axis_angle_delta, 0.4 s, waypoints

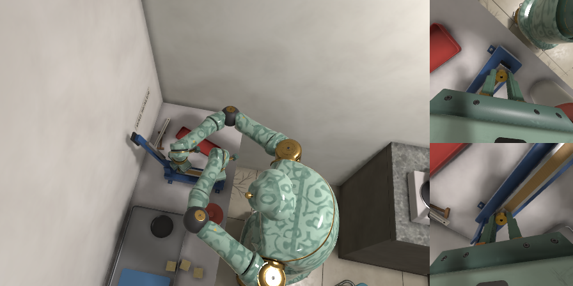R 578 -146 88, 6 2 -100, -83 55 -4, 23. L 402 -156 88, 0 0 -100, -47 88 0, 24. Base. Camera 313 366 1494, 9 -44 -90, -97 -25 2

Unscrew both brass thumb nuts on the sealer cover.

right position: 0.0 0.0 0.0; rotation: -0.08 -0.02 1.00 52.6; gripper: 0.0
left rotation: 0.00 0.00 1.00 52.2; gripper: 0.0
base: 0.0 0.0 0.0
